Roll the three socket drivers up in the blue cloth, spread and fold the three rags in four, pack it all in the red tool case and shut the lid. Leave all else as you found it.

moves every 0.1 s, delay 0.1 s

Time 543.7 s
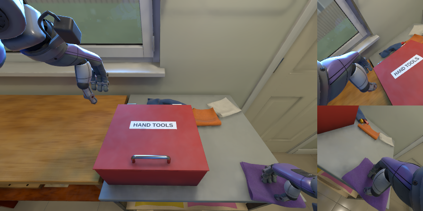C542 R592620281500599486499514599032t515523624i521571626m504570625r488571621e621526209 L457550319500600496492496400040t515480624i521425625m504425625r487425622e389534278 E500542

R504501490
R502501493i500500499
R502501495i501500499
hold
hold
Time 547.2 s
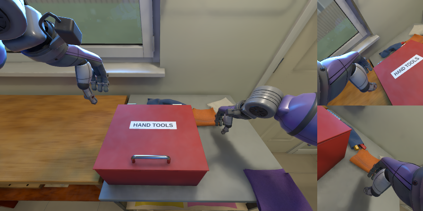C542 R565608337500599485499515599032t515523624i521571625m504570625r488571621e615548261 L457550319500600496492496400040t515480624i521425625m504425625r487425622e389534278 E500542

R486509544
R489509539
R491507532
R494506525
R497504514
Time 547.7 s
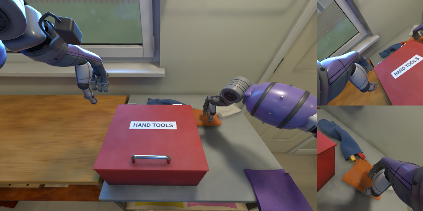C542 R558613358500599485499515599032t515523624i521571625m504570625r488571621e602554277 L457550319500600496492496400040t515480624i521425625m504425625r487425622e389534278 E500542

hold
R500500500
hold
R500501500
R501505500
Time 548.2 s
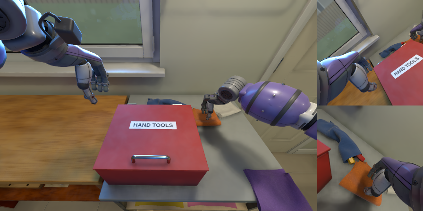C542 R558613360500599486499514599032t515523624i521571625m504570625r488571621e600554280 L457550319500600496492496400040t515480624i521425625m504425625r487425622e389534278 E500542

R501509499
R501512499
R501512499e499501500
R500510500
R500507501
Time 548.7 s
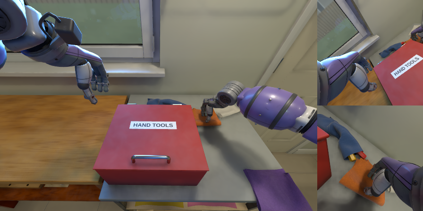C542 R558618360500599486499514599032t515523624i521571625m504570625r488571621e599556280 L457550319500600496492496400040t515480624i521425625m504425625r487425622e389534278 E500542

R500507500
R500505500
R499504500
hold
hold
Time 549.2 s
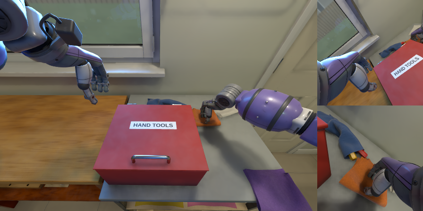C542 R558621360500599486499514599032t515523624i521570625m504570625r488571621e599557280 L457550319500600496492496400040t515480624i521425625m504425625r487425622e389534278 E500542

R500501499
R501501498
R501501497
R501501494
R501501491i500500501
R502501489i500499501
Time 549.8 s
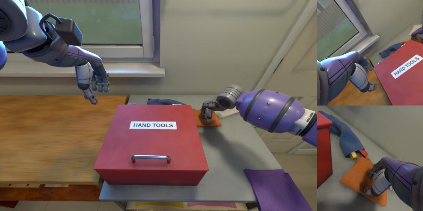C542 R558621358500599486499514599032t515523624i521571625m504570625r488571621e600557279 L457551319500600496492496400040t515480624i521425625m504425625r487425622e389534278 E500542

R502501488
R502501486
R502502485
R502502485
R502501485
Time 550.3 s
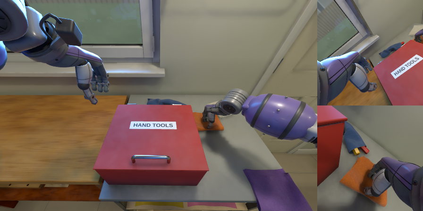C542 R559621352500599487499513599032t515523624i521570626m504570625r488571621e604557275 L457551319500600496492496400040t515480624i521425625m504425625r487425622e389534278 E500542

R501501485i499499499
R500502484
R499502483
R499501481
R498501480
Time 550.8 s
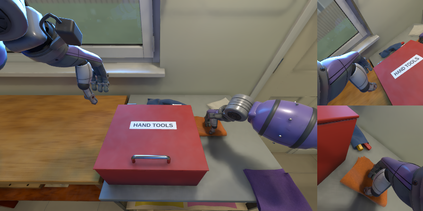C542 R559621343500599486499514599032t515523624i520570625m504570625r488571621e608556270 L457551319500600496492496400040t515480624i521425625m504425625r487425622e389534278 E500542

R498501479i501500500
R497501478
R497501478e508495490
R497501479
R497501481
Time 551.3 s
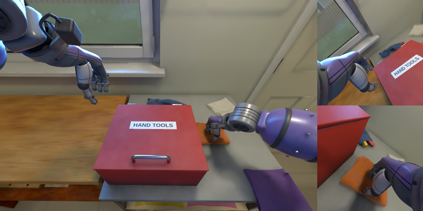C542 R558621333500599487499513599032t515523624i521570625m504570625r488571621e611555264 L457550319500600496492496400040t515480624i521425625m504425625r487425622e389534278 E500542

R498501482
R498501484
R498501487
R498501490
R499501494m500501501
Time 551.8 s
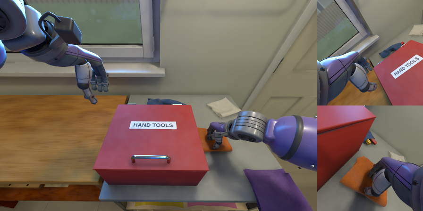C542 R557621325500599486500514599032t515523624i521570625m504570625r488571621e614553260 L457550319500600496492496400040t515480624i521425625m504425625r487425622e389534278 E500542

Ri500500501
hold
R500501500
R500501499
R499501494
R499501489499500500500
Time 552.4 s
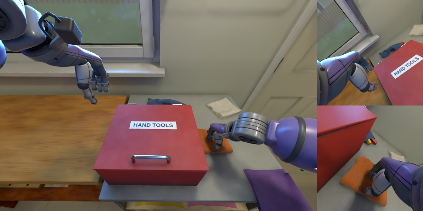C542 R556621323500599486499514599032t515523624i521570626m504571626r488571621e614553259 L457550319500600496492496400040t515480624i521425625m504425625r487425622e389534278 E500542

R499501484498500500500i500500499m501500499
R499501482498500500500
R498501480497500500500
R498500479497500500500
R499500478497500500500i500499500m499500500
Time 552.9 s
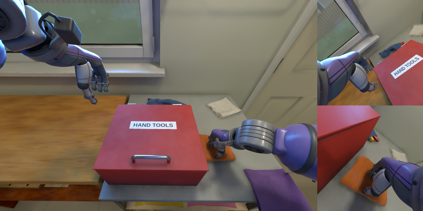C542 R555621314500599483500517599032t515523624i521571625m505571625r488571621e616552256 L457550319500600496492496400040t515480624i521425625m504425625r487425622e389534278 E500542

R499500478497500500500
R499500478497500500500
R498500479497500500500
R499500480496500500500
R499500481496500500500
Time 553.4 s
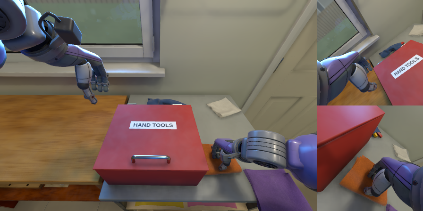C542 R555620303500598479500521598032t515523624i521570625m504571625r488571621e618551251 L457550319500600496492496400040t515480624i521425625m504425625r487425622e389534278 E500542

R500500483496500500500
R500500483495500500500
R500500482493500500500
R500500481493500500500i500500501
R500499482492500500500i500501501
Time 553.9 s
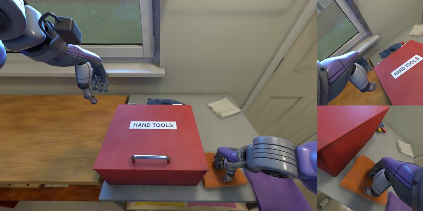C542 R555620293500595470500530595032t515523624i521570625m504571625r488571621e619549248 L457550319500600496492496400040t515480624i521425625m504425625r487425622e389534278 E500542

R500499482491500500500
R500500483491500500500
R500500483491500500500
R500500485492500500500
R500500486492500500500
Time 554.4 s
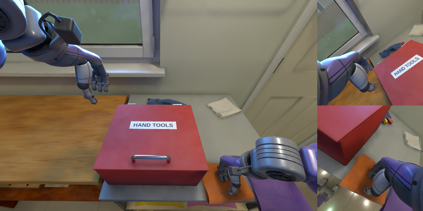C542 R555619283500590456500544590032t515523624i521570626m504571625r488571621e620548247 L457550319500600496492496400040t515480624i521425625m504425625r487425622e389534278 E500542

R500500488493500500500
R500500491494499500500e500497503
R500500493i500501499
R500500496498500500500
hold
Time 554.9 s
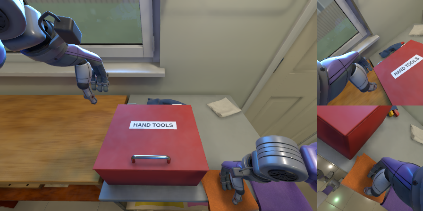C542 R555619278500585448499552585032t515523624i521570625m504571625r488571621e620547247 L457550319500600496492496400040t515480624i521425625m504425625r487425622e389534278 E500542

R500500500499500500500
R500499500499500500500m500500501
R500497501498500500500
R500495501497500500500i500500501
R500493502497500500500
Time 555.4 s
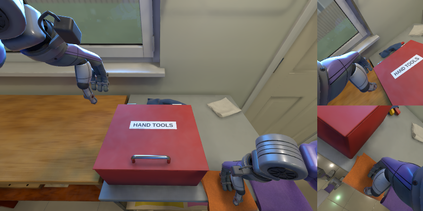C542 R555618278500584446499554584033t515523624i521571625m504571626r488571621e620547247 L457550319500600496492496400040t515480624i521425625m504425625r487425622e389534278 E500542

R500491503497500500500
R500490504
R501488508500500500500
R504486513503500500500
R507484520505500500500
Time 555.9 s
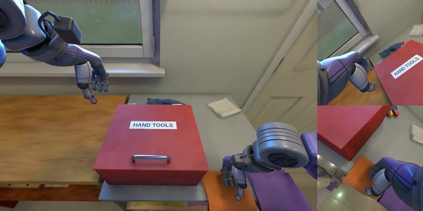C542 R555612280500583444499556583032t515523624i521571626m504571626r488571621e620546249 L457550319500600496492496400040t515480624i521425625m504425625r487425622e389534278 E500542

R509484524506500500500
R508485524507500500500
R507487520506500500500
R504492512
hold
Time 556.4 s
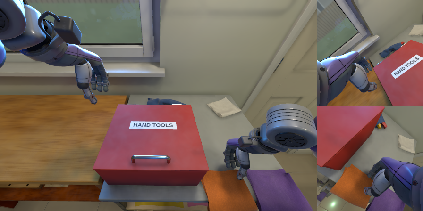C542 R559605292500588452499548588032t515523624i521571626m504571626r488571621e620543248 L457550319500600496492496400040t515480624i521425625m504425625r487425622e389534278 E500542

R500500501
hold
R501500502501500500500
R506500510503500500500
R511500520505500500500
R516500529506500500500
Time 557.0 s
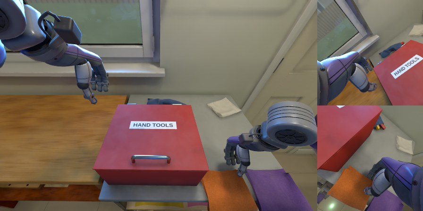C542 R560605294500589454499546589032t515523624i521571626m504571626r488571621e620543248 L457550319500600496492496400040t515480624i521425625m504425625r487425622e389534278 E500542

R519500536507500500500
R520500540508500500500
R521500543508500500500
R522500544508500500500
R521500544508500500500e496502511
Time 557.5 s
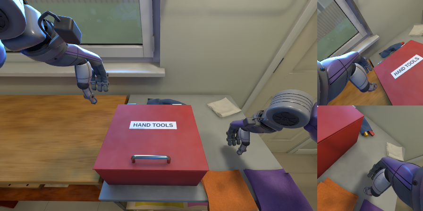C542 R569605313500594465499535594032t515523624i521571626m504571626r488571621e620543250 L457550319500600496492496400040t515480624i521425625m504425625r487425622e389534278 E500542

R520499545507500499500e494502516
R519500545506500499500e493503518
R517502544506500500500
R517503546506500500500
R516506547505500500500
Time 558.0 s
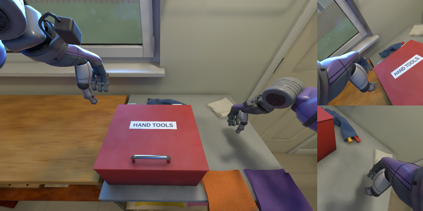C542 R580605336500597476499524597032t515523624i521571626m504571626r488571621e616545259 L457550319500600496492496400040t515480624i521425625m504425625r487425622e389534278 E500542

R516510549504500500500
R516512550504500500500
R516513549504500499500
R514513546504501499500
R512513542
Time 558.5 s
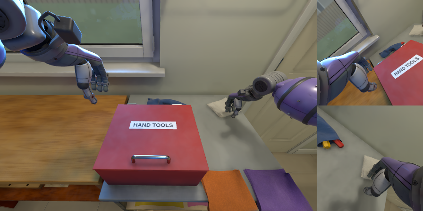C542 R588610362500598482499518598032t515523624i521571626m504571626r488571621e606551274 L457550319500600496492496400040t515480624i521425625m504425625r487425622e389534278 E500542

R509511534503500500500
R506509526
R504505514
hold
hold
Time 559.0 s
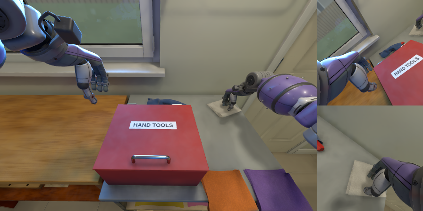C542 R593615378500599486499514599032t515523624i521571626m504571626r488571621e592554287 L457550319500600496492496400040t515480624i521425625m504425625r487425622e389534278 E500542

hold
R499504500
R499507500
R500509500
R500508500
